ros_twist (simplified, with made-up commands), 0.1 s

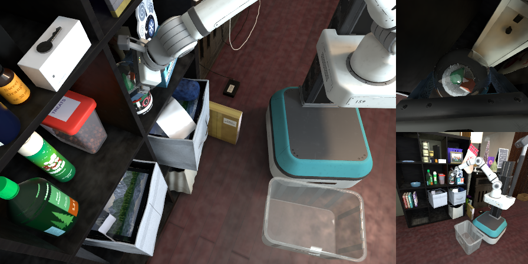R 252 -756 860, -6 -70 -71, -94 -20 27, 99. Camera 736 -510 1438, -49 -7 -87, -6 100 -5

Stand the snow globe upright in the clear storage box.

twist: {linear: {x: 0.005, y: 0.025, z: -0.001}, angular: {x: 0.01, y: 0.01, z: -0.07}}
gripper: {position: 0.083}
